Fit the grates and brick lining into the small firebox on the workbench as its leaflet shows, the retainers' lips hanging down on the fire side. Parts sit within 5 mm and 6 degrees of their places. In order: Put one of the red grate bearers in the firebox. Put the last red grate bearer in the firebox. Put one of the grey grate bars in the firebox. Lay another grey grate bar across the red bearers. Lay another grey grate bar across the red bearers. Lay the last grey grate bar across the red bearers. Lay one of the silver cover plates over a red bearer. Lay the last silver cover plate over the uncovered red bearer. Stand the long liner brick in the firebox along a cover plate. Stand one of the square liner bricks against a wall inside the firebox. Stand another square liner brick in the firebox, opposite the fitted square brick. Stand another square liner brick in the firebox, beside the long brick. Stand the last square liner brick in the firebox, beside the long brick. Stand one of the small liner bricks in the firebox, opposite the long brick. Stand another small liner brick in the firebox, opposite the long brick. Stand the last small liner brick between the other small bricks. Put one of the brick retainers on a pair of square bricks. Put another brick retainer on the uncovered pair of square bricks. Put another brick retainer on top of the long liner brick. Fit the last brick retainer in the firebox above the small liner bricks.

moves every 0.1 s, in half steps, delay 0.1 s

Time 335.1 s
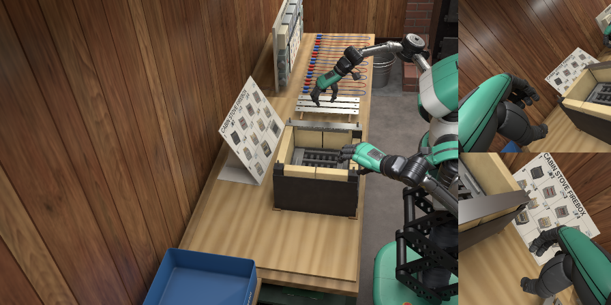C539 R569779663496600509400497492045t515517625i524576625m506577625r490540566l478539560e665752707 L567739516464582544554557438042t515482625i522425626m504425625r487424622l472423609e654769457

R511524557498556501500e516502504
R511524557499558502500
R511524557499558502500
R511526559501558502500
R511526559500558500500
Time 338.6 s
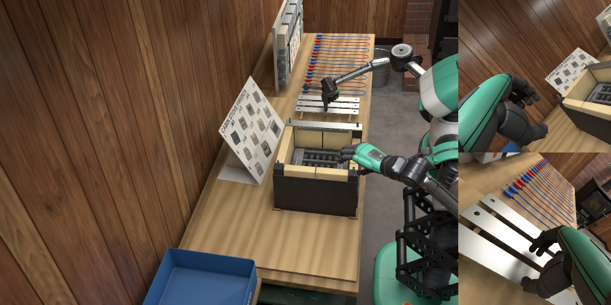C539 R581826722501600508524492597044t514518624i524576625m506577625r490540566l478539560e657762707 L567739516464582544554557438042t515482625i522425626m504425625r487424622l472423609e654768457

R498496494
R495494483
R492496471
R493506475
R496516486t500501500
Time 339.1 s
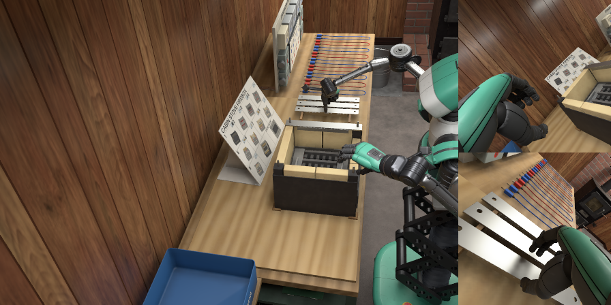C539 R580826718502600509523491597046t515516624i524576625m506577625r490540566l478539560e654762706 L567739516464582544554557438042t515482625i522425626m504425625r487424622l472423609e654768457

R499518496
R500516500
hold
R502506499
Rm500501501
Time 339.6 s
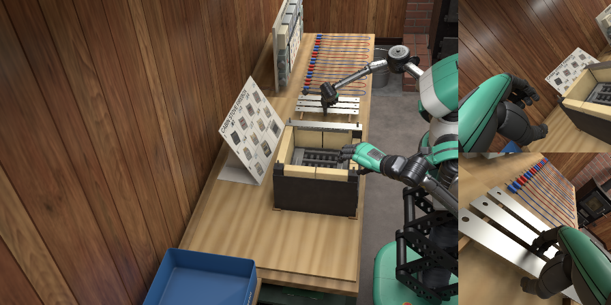C539 R579829717502600509523491597044t515517624i524576625m506576624r490540566l478539560e654763706 L567739516464582544554557438042t515482625i522425626m504425625r487424622l472423609e654768457

hold
Ri499501500
Rm500502501
hold
R499504498
R498504494m500502501
R498504492
R499502490
